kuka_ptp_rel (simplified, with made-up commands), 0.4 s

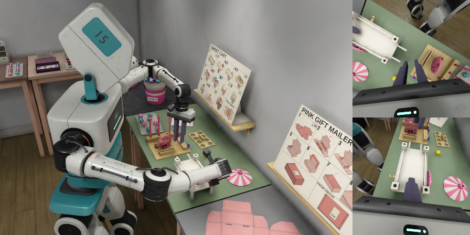R joints 85 16 -104 63 -45 65 -86, 488 34 79, -29 58 -76, 89 46 0, 0. L joints 90 66 -91 120 96 -86 -61, 370 259 131, -5 -11 -99, -91 42 1, 24. Torso joints 368. Base. Camera 481 -1050 1054, -8 85 -52, 99 10 1

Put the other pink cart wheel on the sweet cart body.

R: GRIP(0.5)
L: PTP_REL {A1 -0.94, A2 13.73, A3 1.35, A4 5.79, A5 2.33, A6 -2.69, A7 -23.31}
